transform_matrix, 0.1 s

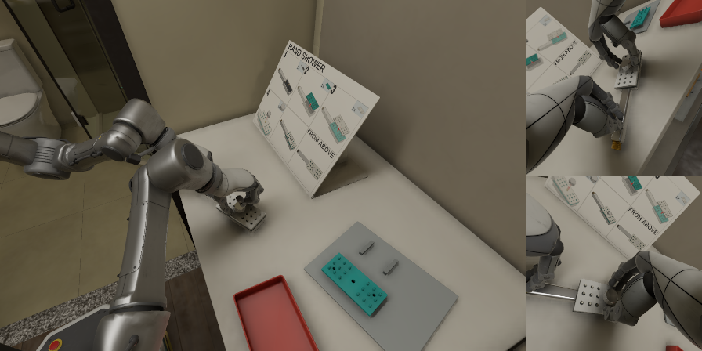R 666 -83 50, -1 1 -100, 100 1 -1, 40, tips 14 23 134, 26 78 135, 7 78 135, -11 43 71. L 616 49 34, 0 0 -100, -83 55 0, 2, tips 17 -42 135, 26 -60 136, 7 -60 135, -11 -43 71. Base. Camera 521 -482 565, 34 62 -71, 85 -52 -5
right matrix: -0.008 1.000 -0.010 0.666 1.000 0.008 0.015 -0.083 0.015 -0.010 -1.000 0.050; gripper: 0.040; thumb: 0.014 0.023 0.134; index: 0.026 0.078 0.135; middle: 0.007 0.078 0.135; ring: -0.011 0.043 0.071
left matrix: -0.553 -0.833 0.002 0.616 -0.833 0.553 0.001 0.049 -0.002 -0.001 -1.000 0.034; gripper: 0.002; thumb: 0.017 -0.042 0.135; index: 0.026 -0.060 0.136; middle: 0.007 -0.060 0.135; ring: -0.011 -0.043 0.071
base: 0.000 0.000 0.000

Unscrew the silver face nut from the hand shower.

right matrix: 0.378 0.926 -0.004 0.667 0.926 -0.378 0.003 -0.082 0.001 -0.005 -1.000 0.049; gripper: 0.033; thumb: 0.014 0.027 0.134; index: 0.026 0.074 0.135; middle: 0.007 0.074 0.135
left matrix: -0.554 -0.833 0.000 0.616 -0.833 0.554 0.002 0.050 -0.001 0.001 -1.000 0.025; index: 0.026 -0.061 0.136; middle: 0.007 -0.060 0.136
